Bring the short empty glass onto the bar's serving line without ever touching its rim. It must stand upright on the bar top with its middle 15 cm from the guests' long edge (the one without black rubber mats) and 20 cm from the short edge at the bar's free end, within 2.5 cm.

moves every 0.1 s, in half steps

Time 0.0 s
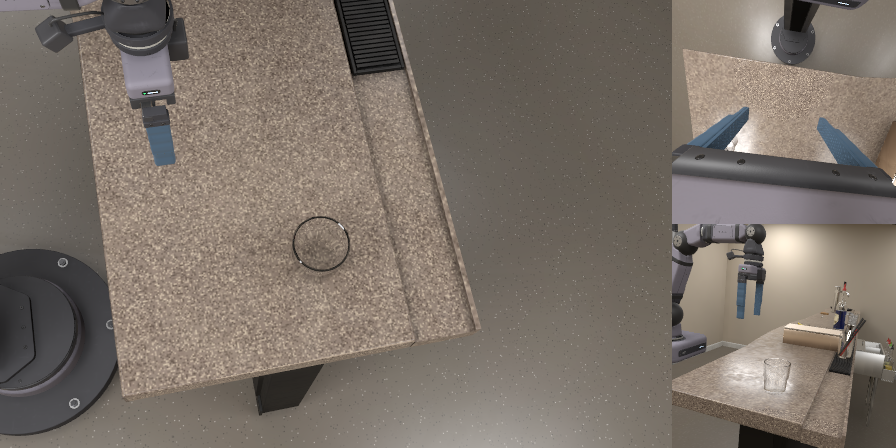C569 R468726365499600500480500598128e394665356

hold
R504502496500502498500
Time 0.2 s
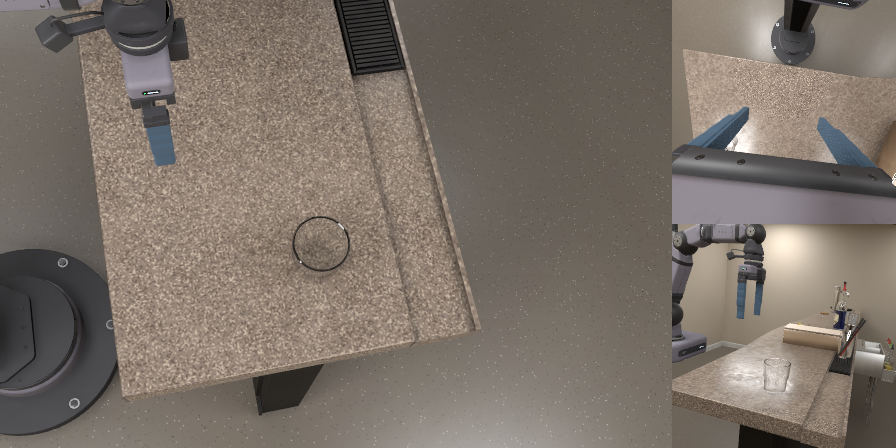C569 R468726365499600500480500598128e394665356

R513504489501504492500
R528510481503510486500
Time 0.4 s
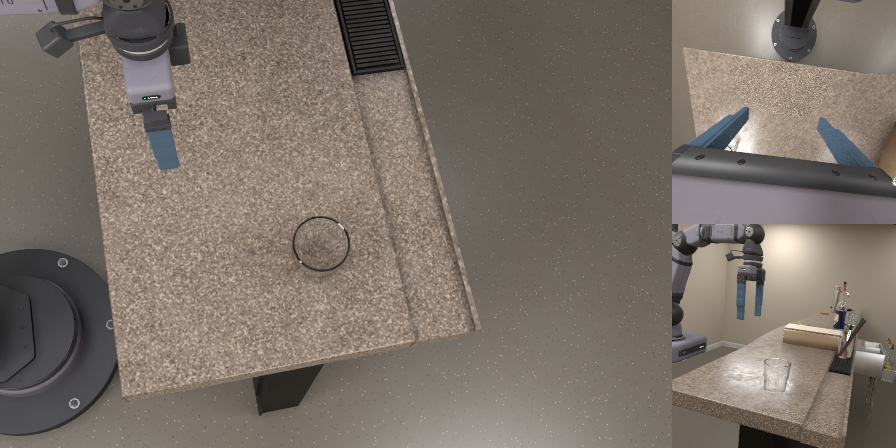C569 R470726363503600501482500598128e393665356

R539514472504514480500
R550518463502516474500
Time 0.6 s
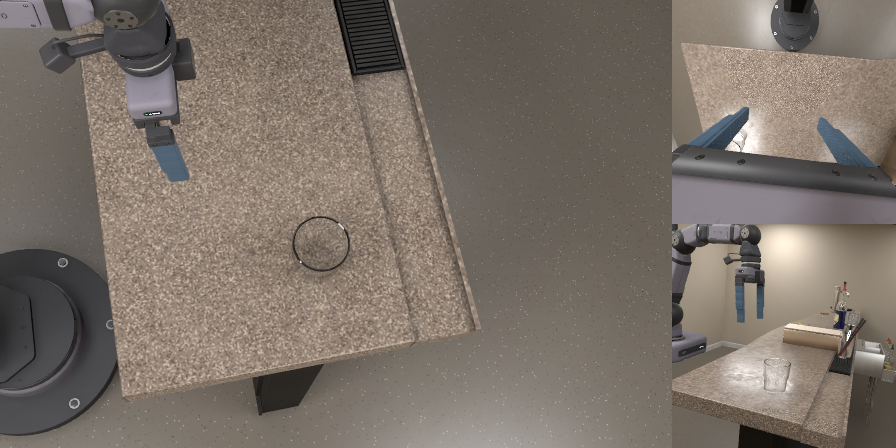C569 R475728360511599502488500599128e392664355

R556518457503518470500
R558518455503518468500
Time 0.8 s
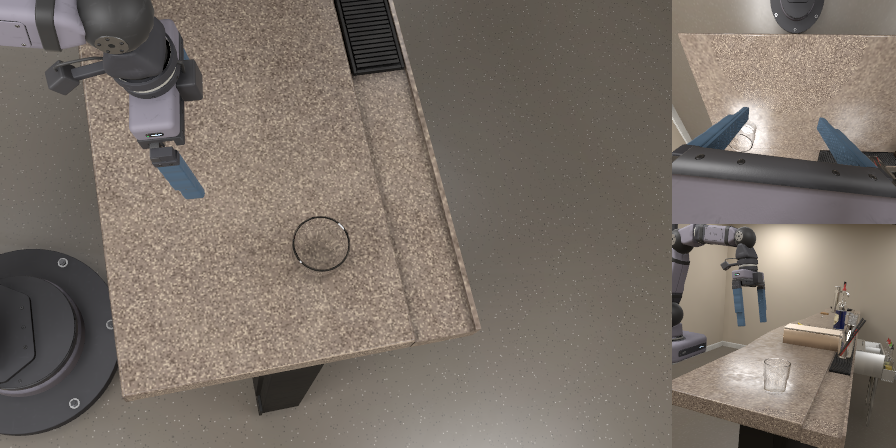C569 R481730355522597502495499600128e390664354

R558518455501516468500
R561518454499516468500
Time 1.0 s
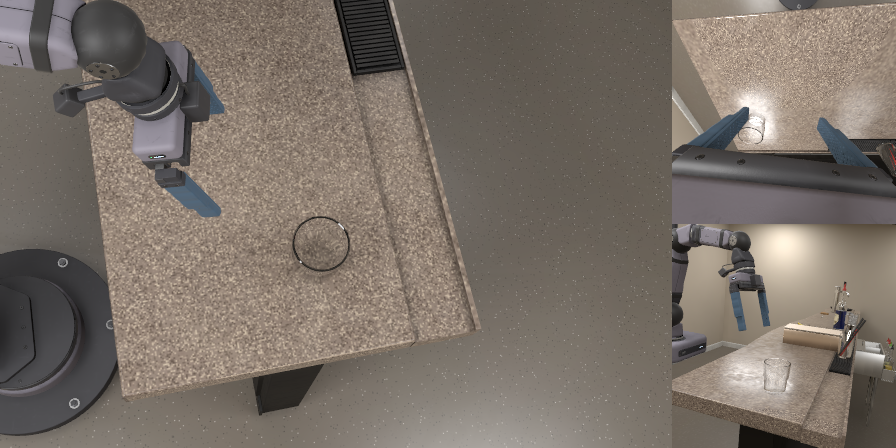C569 R487733350533594500501499600128e388663353

R561518454497516468500
R561518452497514466500
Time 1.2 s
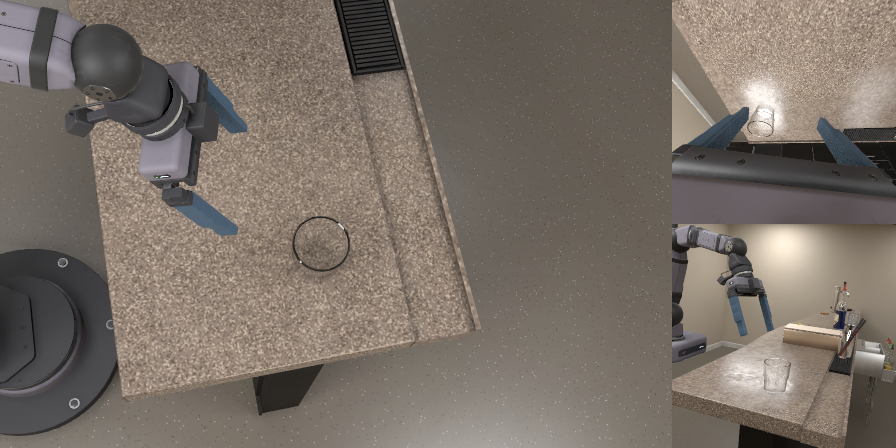C569 R492734346541591498505500600128e387663353

R561518452497512466500
R559516451497510468500
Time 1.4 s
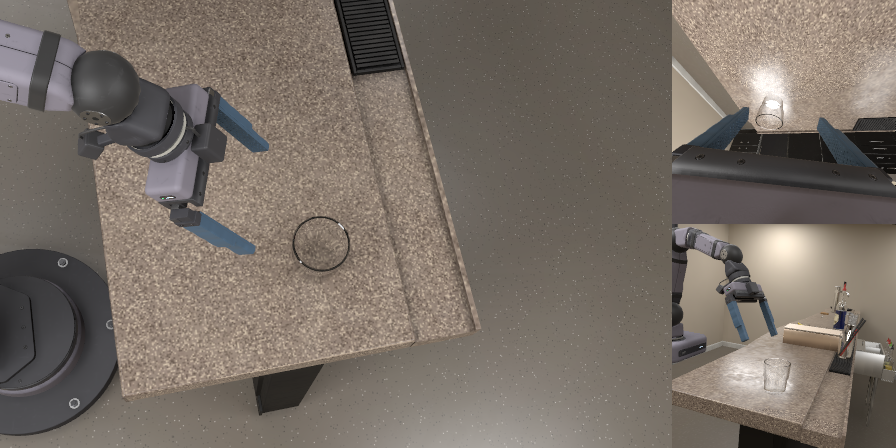C569 R500737339555583494511500599128e387663352

R557516453497510468500
R548514462496508474500
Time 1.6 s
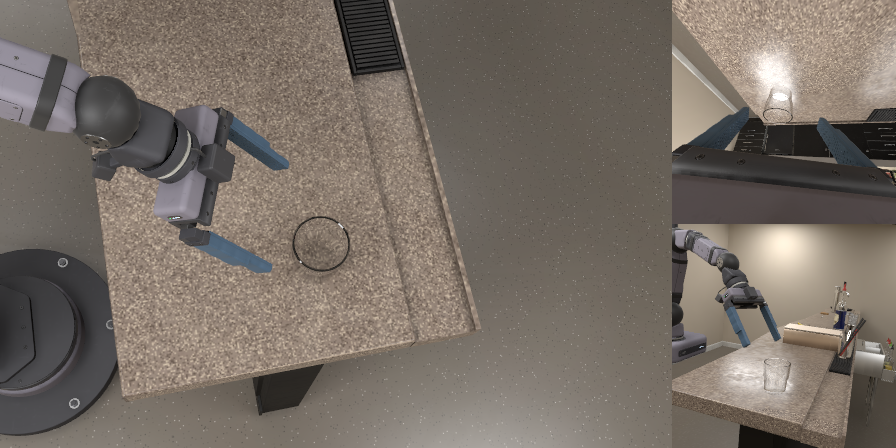C569 R506739334563577491514499599128e388664351

R533510473496504482500
R519504486497502488500
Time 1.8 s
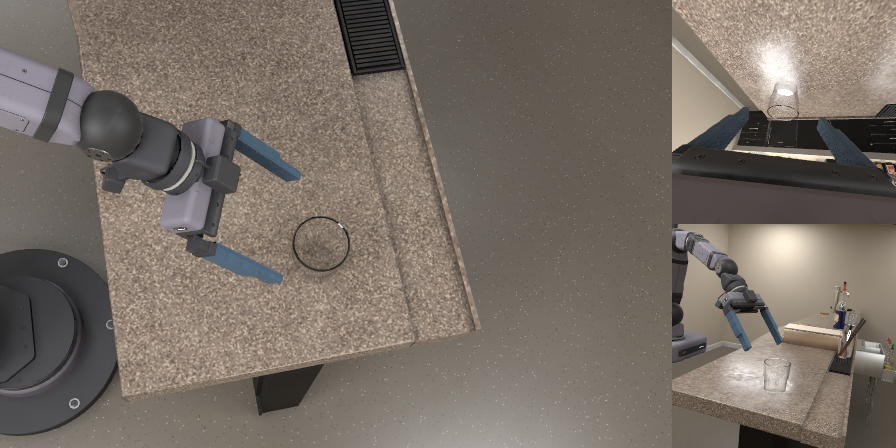C569 R509739332568573490515500599128e390664351

hold
R500500498
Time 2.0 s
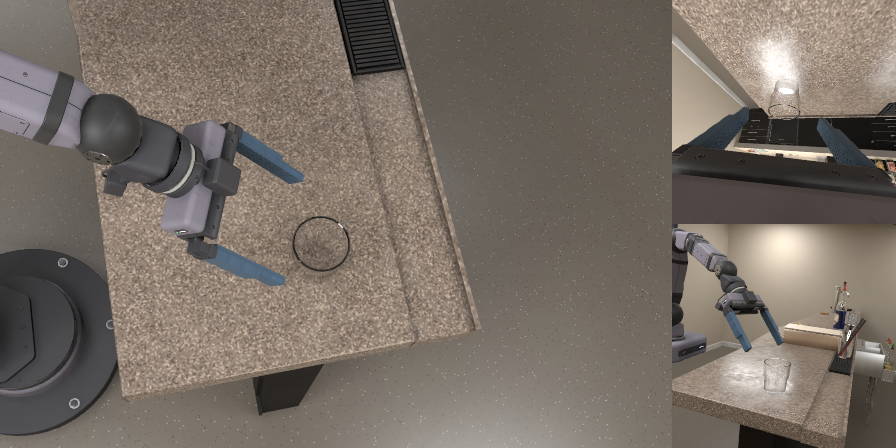C569 R510739332569572489516500599128e390664351

hold
hold
R504508500
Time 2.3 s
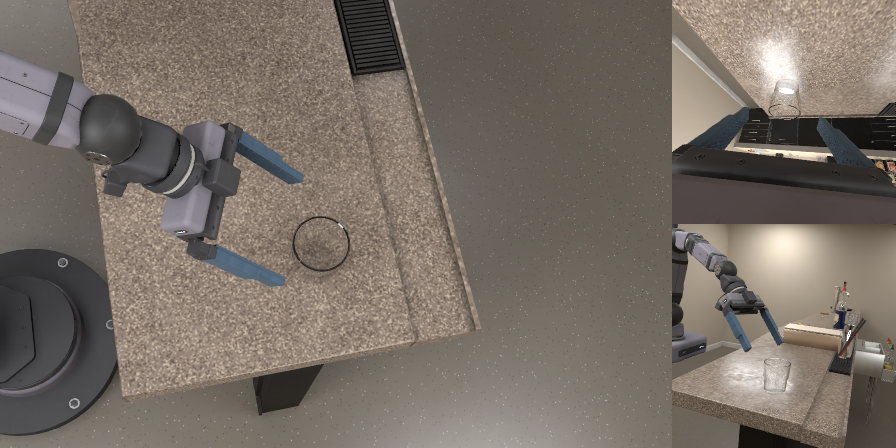C569 R510739332569572489516500599128e390664351

R508520501
R516538500
